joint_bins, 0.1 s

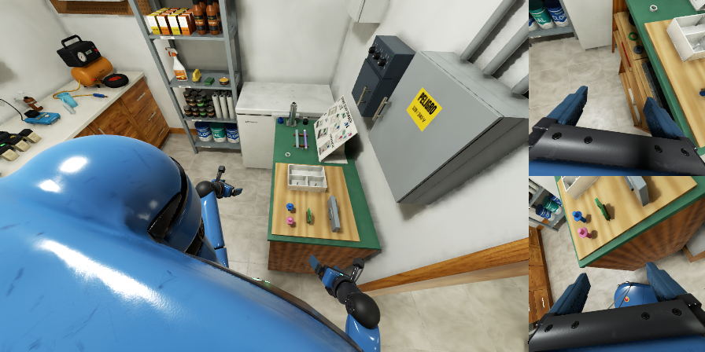R joints -20 -31 132 16 -67 -172, 335 -63 166, 45 42 -79, 27 -90 -34, 94. L joints 50 -10 116 25 -74 136, 407 464 165, 64 12 -76, 12 -99 -6, 94. Torso joints 802. Base. Camera 92 44 900, 50 35 -79, 57 -82 0

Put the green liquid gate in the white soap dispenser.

127 128 128 127 128 129 255 128 128 128 128 128 128 255 128 128 128 128
